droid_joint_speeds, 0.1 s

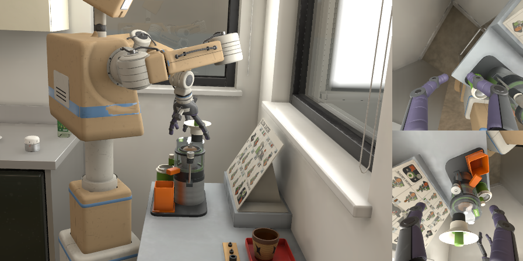R joints 103 11 -101 126 -70 -15 75, 333 -60 1085, 28 22 -93, -62 78 -1, 126, tips 0 -74 147, 0 73 147. L joints 100 19 -126 66 -62 21 -121, 486 280 1013, 0 0 -100, 17 -99 0, 36, tips 0 26 146, 0 -26 147. Torso joints 648. Base. Camera -472 -1448 1525, 50 83 -26, 86 -51 4

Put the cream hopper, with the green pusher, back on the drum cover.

[-0.42, 0.14, -0.39, 0.52, -0.02, -0.77, 0.28, 0.00, 0.000, 0.000, 0.000, 0.000, 0.000, 0.000, 0.00, 0.00, 0.00, 0.00, 0.00, 0.00, 0.00, 0.72, 0.000, 0.000, 0.000, 0.000, 0.000, 0.000, 0.000, 0.000, 0.000, 0.00]
